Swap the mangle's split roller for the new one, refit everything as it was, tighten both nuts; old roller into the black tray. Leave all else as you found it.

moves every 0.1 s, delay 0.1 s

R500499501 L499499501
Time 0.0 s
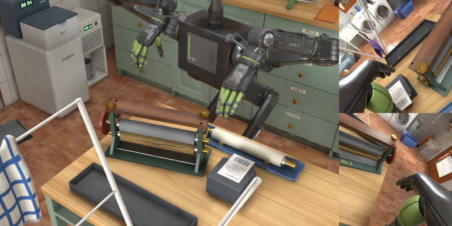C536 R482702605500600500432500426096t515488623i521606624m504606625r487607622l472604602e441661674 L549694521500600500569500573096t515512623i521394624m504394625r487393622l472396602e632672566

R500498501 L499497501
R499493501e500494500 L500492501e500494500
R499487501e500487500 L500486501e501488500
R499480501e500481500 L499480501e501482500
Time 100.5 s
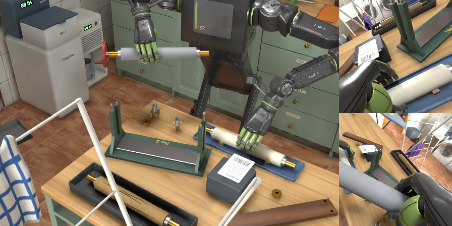C536 R489687586525597501503500400030t515525624i521570625m504568625r488567621l473572609e423649665 L567744537478597514557501582056t515489625i521418626m504418625r487417622l472415609e659674578

L501516501t500488500i500512500m500512500r500512500l500512500
L500512502t500488500i500512500m500512500r500512500l500512500
L500506502t500489500i500508500m500511500r500511500l500510500
L501502502t501483496i499509498m501503498r501503499l500501500
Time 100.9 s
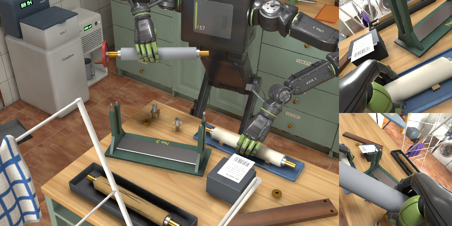C536 R489687586525597501503500400030t515525624i521570625m504568625r488567621l473572609e423649665 L566749537478597513557502582040t515481625i522427626m504428626r487428622l472426609e658676577

L501501502500500500500t504464487i499517494m501506496r501505499l500502500
Lt506450476i499525491m501510495r501507498l500503500
L501500502t505453478r500507498l500503500
Lt505452477i499529491m500515496l500504500
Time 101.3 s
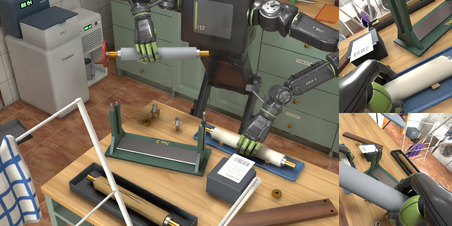C536 R489687586525597501503500400030t515525624i521570625m504568625r488567621l473572609e423649665 L567750537478597513557502582036t515478624i522427625m504428625r488428622l472426609e658676577

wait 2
L501494501t505453478m501514496
L501487501t505455479i498527491m501513496
L499477501t504456481r501506499l501504500
L499467501499499501500t503458482i499526492m500512496
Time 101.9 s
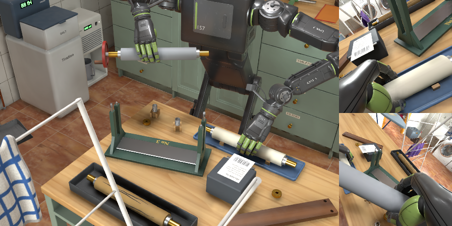C536 R489687586525597501503500400030t515525624i521570625m504568625r488567621l473572609e423649665 L567748537478597514557501582036t516478624i521427625m504428625r487429622l472427609e659675578

L499457501499498500500t502459483i499525492
L499446500500497500500
L499442500500497500500t502460484i499524493m500511496l501502500
L498442500500496500500
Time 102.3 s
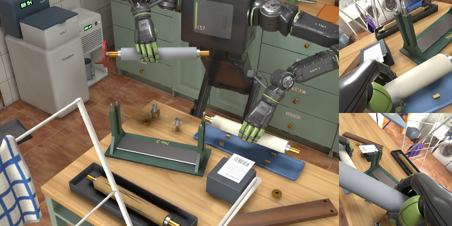C536 R489687586525597501503500400030t515525624i521570625m504568625r488567621l473572609e423649665 L567729537477597513554502584036t517478624i520427625m504428625r488429622l472428609e661670581

L493444501500496500500e497489494
L487446501500496499500t501460484e490491487
L476451500500496499500e481492475
L466458500500496500500t501461484e470493469
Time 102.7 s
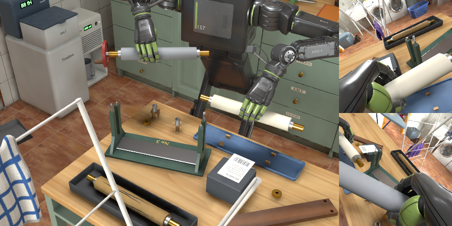C536 R489687586525597501503500400030t515525624i521570625m504568625r488567621l473572609e423648665 L563707537477597511549501587036t516478624i521427625m503428625r488429622l472428609e657666576

L457468499500495500500e459493463
L451477500499496499500e452493462
L448485500499496499500e448493465
L447489500499496500500t500460484e446493470
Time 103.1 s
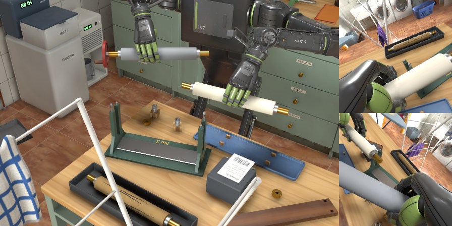C536 R489687586525597501503500400030t515525624i521570625m504568625r488567621l473572609e423648665 L544696536477597510543501590036t516478624i521427625m503428625r488429622l472428610e639664560

L448490500499496500500e445494475
Rt500530490i499481495m501493497l502497500 L449490499499497500500e445491481
L449491499500497500500
L448490500499496500500
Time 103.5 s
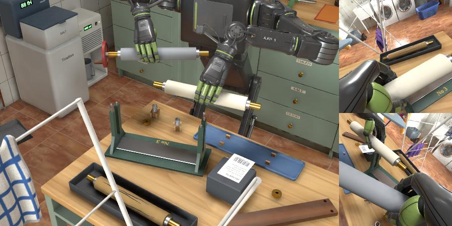C536 R489687586525597501503500400030t515524624i521570625m504568625r488567621l473572609e423649665 L524694535477597509539501592036t516478624i521427625m503428625r488429622l472427610e621661553

Rr501495498l501498500 L448489500499496500500
L450491500499496500500
L454494499499496500500e450492502
L460498500499497500500
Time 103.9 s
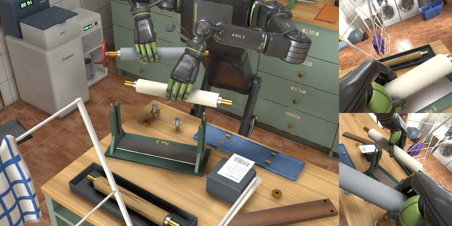C536 R489687586525597501503500400030t515524624i521570625m505568625r488567621l473572609e423649665 L501691534477597508534500594036t516478624i521427625m503428625r488429622l472427610e597659550

L472507500499497500500
L485518500
L495518499t499460484l502501499
Rt502531490l500499500 L501512500
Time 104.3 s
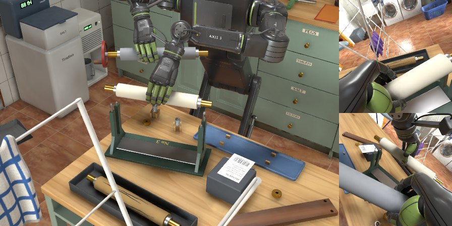C536 R488687586525597501503500400030t515524624i521570625m505568625r488567621l473572609e423648665 L487696533477597507530500595036t516478624i521427625m503428625r488429622l472427610e583659551

L503504501
hold
hold
hold
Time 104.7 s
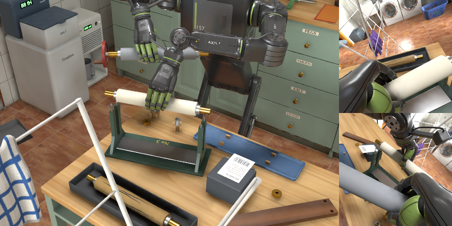C536 R489687586525597501503500400030t515524624i521570625m505568625r488567621l473573609e423648665 L487700533477597507530500595036t514478624i521427625m503428625r487428622l473426609e583662551

L502497501
hold
L503497500500499500500
L504497500
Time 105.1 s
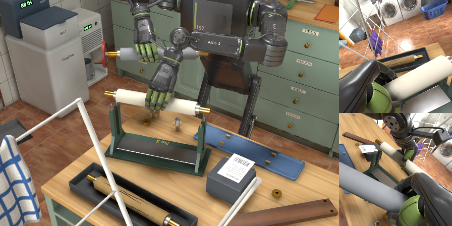C536 R489687586525597501503500400030t515524624i521570625m505568625r488567621l473573609e423648665 L487700533476597507530500596036t514479624i521427625m503428625r487428622l473426609e583662551

L504497500
hold
Lt501460484r500506498l500503500
hold
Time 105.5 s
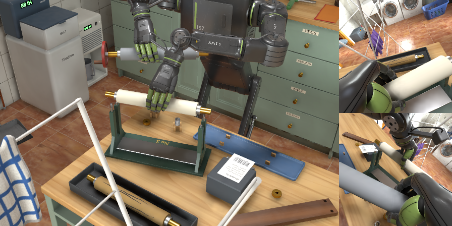C536 R489687586525597501503500400030t515524624i521570625m505568625r488567621l473573609e423648665 L487700533476597507529500596036t514479624i521427625m503428625r487428622l473426609e583662551

L501498501
L501502501499501499500
L501507502
L501511502
L502514501
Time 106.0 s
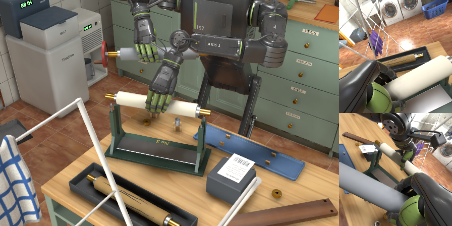C536 R489687586525597501503500400030t515524624i521570625m505568625r488567621l473573609e423648665 L487704533477597506530501595036t514479624i521427625m503428625r487428622l472426609e583664551

L502514501e500507500
Rt502530490i499482495m500494498r500495498l500498500 L503514501e501506500
L502514501e501507500
L502514500e499509501
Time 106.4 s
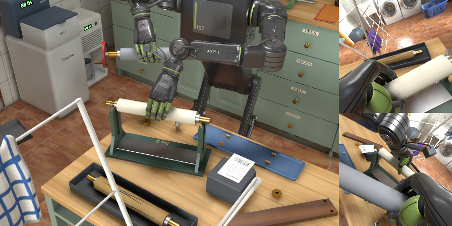C536 R489687586525597501503500400030t515524624i520570625m504568625r488567621l473573609e423649665 L487711533477597507530501595036t514479624i521427625m503428625r487428622l472426609e583668551

L502512501e499508500
L501507501e499504501
L503505502e499505500
Le500498500
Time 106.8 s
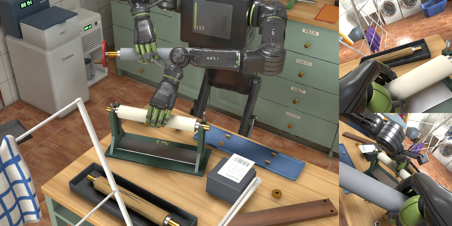C536 R489688586525597502503501400030t515524624i520570625m504568625r487567621l472572609e422648665 L487718533478597507530500595036t514479624i521427625m503428625r487428622l472426609e583671551

L503499501
hold
L502499501
L502503501
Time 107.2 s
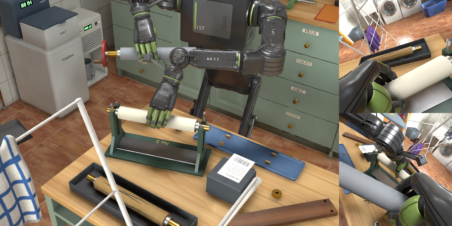C536 R489687586525597501503500400030t515524624i520570625m504568625r487567621l472572609e423648665 L487718533477597506530501596036t514479624i521427625m503428625r487428622l472426609e583670551

L502509501
L502516501
L502521501t502460484l501503500
L503524501e497513502
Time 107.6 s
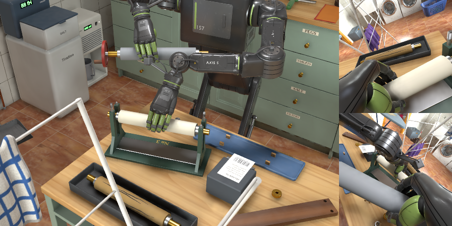C536 R489687586525597501503500400030t515524624i520570625m504568625r487567621l472572609e423648665 L487724533477597507530500596036t514479624i521427625m503428625r487428622l472426609e583675551

L503524501500500499500e498511502
L503522501e498510502
L503521502e497513503
L502516501499500500500e499509502
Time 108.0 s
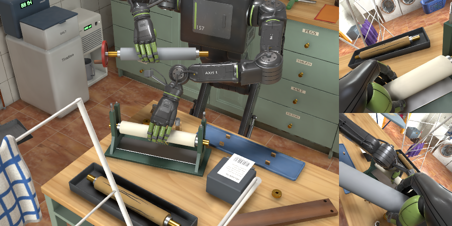C536 R489687586525597501503500400030t515524624i520570625m504568625r487567621l472572609e422648665 L487736533478597507530500596036t514479624i521427625m503428625r487428622l472426609e583680552

Rt502531490l501497499 L502513501t501473492i500516496m501507498r500504499l500502500
L502506502t500493499i500504500m500502500r500501500l500501500
Lt500502500i500499500m500499500r500498500l500498500
Lt500503500i500496500m500497500r500496500l500496500
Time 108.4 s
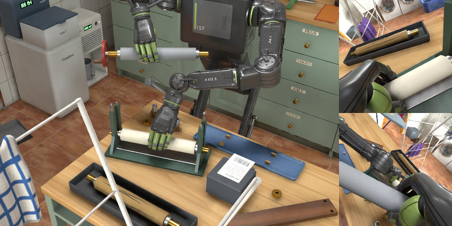C536 R489687586525597501503500400030t516525624i520570625m504568625r487567621l473572609e423649665 L487741533478597506530500596037t514480624i521427626m503428625r487428622l472426609e582682553

Lt500507499i500494499m500494499r500494500l500493500
Rt501529490 L502497501t501509499i500491499m501490499r501490499l501493500
Lt501506500i500493500r501494500
Lt501501500i500499500m501498500r501498500
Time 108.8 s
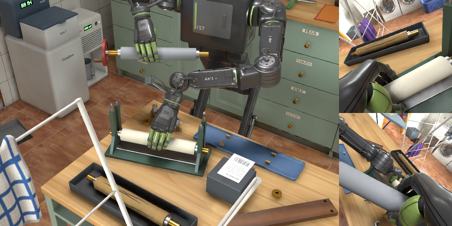C536 R489687586525597501503500400030t516524624i520570625m504568625r487567621l473572609e423649665 L487740533478597506530501595055t514488624i521418625m504419625r487419621l472418609e582682553

Li500503500m500502500
Lt500498500
Lr500501500
Lm500501500
hold
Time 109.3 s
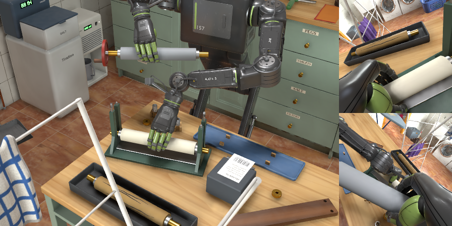C536 R489687586525597501503500400030t516524624i520570625m504568625r487567621l473572609e423649665 L487741533478597506530500596053t515487624i521420625m504420625r488419622l473417609e582682553

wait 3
L501498500
hold
hold
L501498501
hold
hold
L501495501
L501489501
L502481501
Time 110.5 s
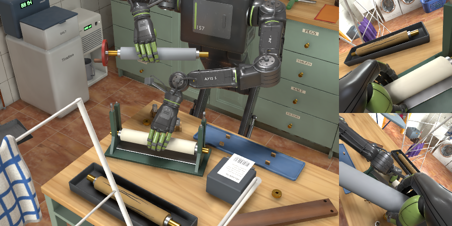C536 R489687586525597501503500400030t516524624i520570625m504568625r487567621l473572609e423649665 L487739533478597506530501596053t515487624i521420625m504420625r488419622l473417609e582681552

L502473500
L502466499500502500500
L502463497500505499500t500497500i500502500m500502500r500503500l500503500e501479497
R501497496 L504467492499509497500t500495500i500505500m500505500r500505500l500505500e504478497
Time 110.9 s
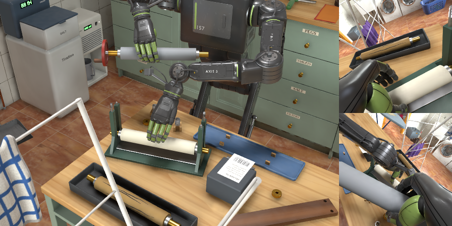C536 R489687586525597501503500400030t516524624i520570625m504568625r487567621l473571609e423649665 L487729533478597506531501595053t515487624i521420625m504420625r488419622l473417609e583677551

R501498490 L506474485498513495500r500505500l500505500e506480497
R501501477500502500500e504501479 L510484477498515495500t500496500i500505500m500504500r500504500l500503500
R501502464500505500500t500529490r501496498e507495469 L513488471498516495500t500494500m500501500
R502503453499507501500e510493462 L513490467497517495500t500501500i501500500
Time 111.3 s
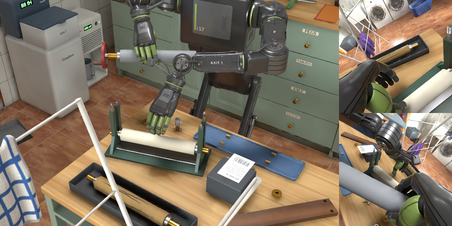C536 R488689581525597501502501400030t516524624i520570625m504568625r487567621l473572609e423649661 L490719527486599507547500588043t515482624i521425625m504425625r488425622l473423609e586669550

R501507450499508501500e513499460 L514496467497517495500t500493499i500504500m500502500
R501505448499509500500e516500459 L514492467496516496500t500501500i500500501m500501500
R500504448499509500500e518500460 L514492468496516496500t500493500i500503500m500501500
R501505448498508501500m500494498r500497499l500498500e521503459 L514492469496516496500t500503501i500499500
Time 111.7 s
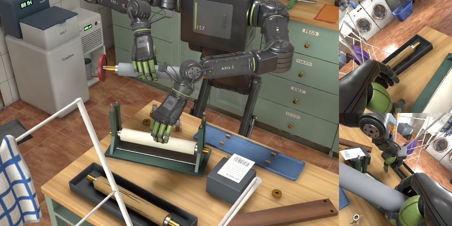C536 R489693556526597498489501401030t515524624i520570625m504568625r488567621l473572609e431648639 L496716510495600505569500572037t515478624i521427626m504426625r488426622l473423609e589666550

R500505449498508501500e522505462 L514494470496514497500i500499500
R500506457499508500500e521505468 L511495476496510498500
R500508469499506500500e517505476 L508496485498505499500
R501509483498504501500e510505486 L504496494499502499500
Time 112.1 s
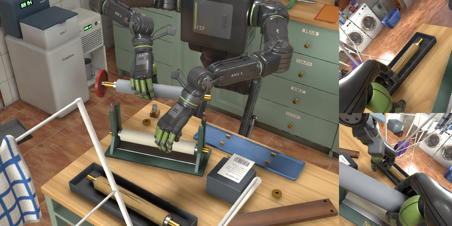C536 R489698535526597495478500402030t515525624i520570625m504569625r487568621l472572609e440650626 L501714498499600501581500559039t515480625i521427626m504426625r488426622l473423609e587667550

R500509494e505506492
R500505501e502505496
R499499502e501503498
Re501500499
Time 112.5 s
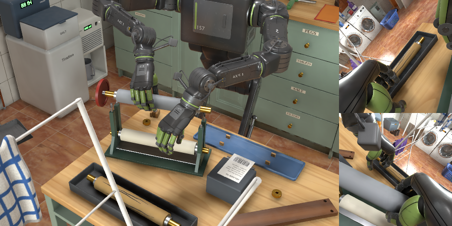C536 R489702532525597493476499403030t515525624i520570625m504569625r487568621l472572609e440652624 L502714496500600500582500558039t515480625i521427626m504426625r488426622l473423609e587667550

hold
hold
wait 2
R501495503 L500498503
hold
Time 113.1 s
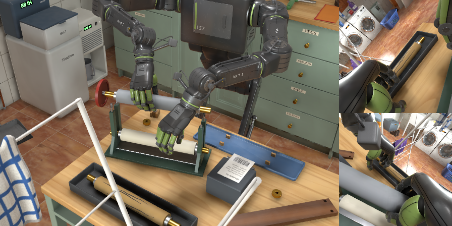C536 R489702532525597492476499403030t515525624i520570625m504569625r487568621l472572609e440652625 L502714496500600500581500558039t515480625i521427626m504426625r488426622l473423609e587667550

R501495502
hold
hold
R500496502501501501500
R500498504501502501500
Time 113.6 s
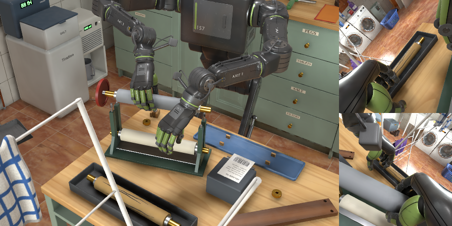C536 R489702532525597492475499403030t515525624i520570625m504569625r487568621l472572609e440652625 L501714497500600500581500558039t515480625i521427626m504426625r488426622l473423609e587667550

R501503504
R500509503
R500512501
R500513501
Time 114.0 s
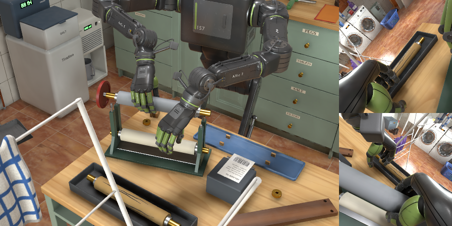C536 R489707533524597493474499403030t515525624i520570625m504569625r487568621l472572609e440654624 L501714497500600500581500558039t515480625i521427626m504426625r488426622l473423609e587667550

R501512501e502506496
R500512502e502506496
R500511502e502507496
R500512502e500508499
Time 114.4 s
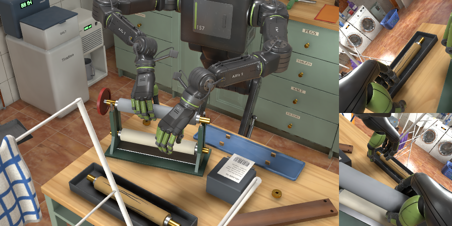C536 R489714533524597493474499403030t515525624i520570625m504569625r487568621l472572609e440657624 L501714497500600500581500558039t515480625i521427626m504426625r488426622l473423609e587666550

R500510502e501506498
R500508502e502505497
R501504502i501481494e502504497
Re501501499
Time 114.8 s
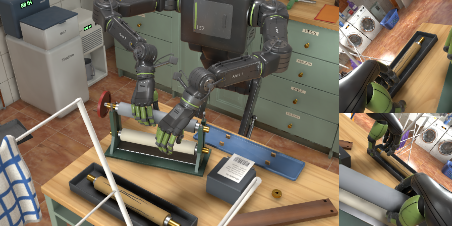C536 R489718533524597493474499403030t515525624i520571626m504569625r487567621l473572609e440659623 L501714497500600500581500558039t515480625i521427626m504426625r488426622l473423609e587666550

hold
hold
R501501503
R501508503499500499500
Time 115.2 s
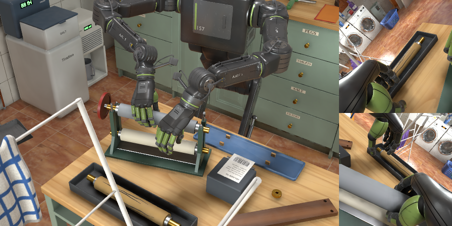C536 R489719533524597493474499404030t515525624i521571625m504569625r487568621l473572609e440660623 L501714497500600500581500558039t515480625i521427626m504426625r488426622l473423609e587667550

R501516502t501529490i500480494m500493498l500497500
R500522502500500498500t501530489i499479494
R500520502t501533488i499477493m500491498
R500516502499500499500t500525492i499482495m500493498r500497499l500497500
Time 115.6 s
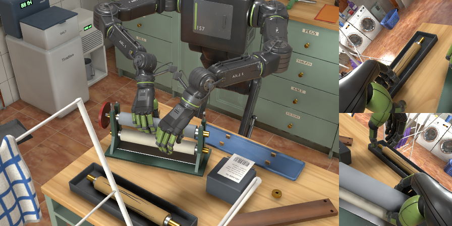C536 R489729533527596493474500404029t515526624i521571625m504568625r487568621l472572609e440666623 L501714497500600500581500558039t515480625i521427626m504426625r488426622l473423609e587667550

R501507502t500509498i500494499m500498499r500499500l500499500
Rt500499500i501501500m500502500r500501500l500501500
Rt500497500i501503500m500503500r500503500l500503500
Rt500496500i501504500m500505500r500505500l500505500
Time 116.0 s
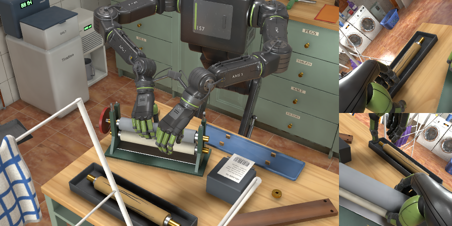C536 R489731533527596492474499404035t515523624i522574626m503571626r487570621l472574609e440668623 L501714497500600500581500558039t515480625i521427626m504426625r488426622l473423609e587667550

Rt500489500i500510500m501510500r500510500l500510500
Rt501490499i499509499m501510499r501511500
Ri499505499m501507499l500504500
Rt500499500i500499500m500501500r500502500
